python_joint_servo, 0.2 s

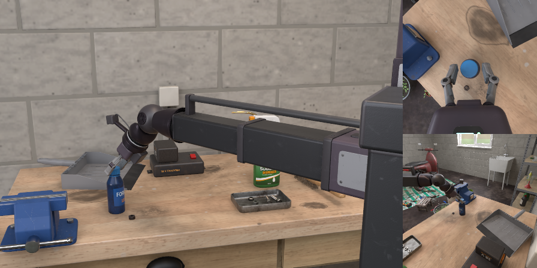R joints -80 170 175 12 -51 163, 186 939 123, -4 65 -76, 100 6 -1, 43. Torso joints 652. Camera -684 105 524, 81 52 -25, 54 -84 -1
arm.servo_j([-1.395, 0.170, 0.175, 0.202, -0.889, 2.836])
arm.gripper.move(0.043)
torso.move(0.652)

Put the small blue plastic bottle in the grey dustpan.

arm.servo_j([-1.394, 0.170, 0.175, 0.202, -0.890, 2.835])
arm.gripper.move(0.023)
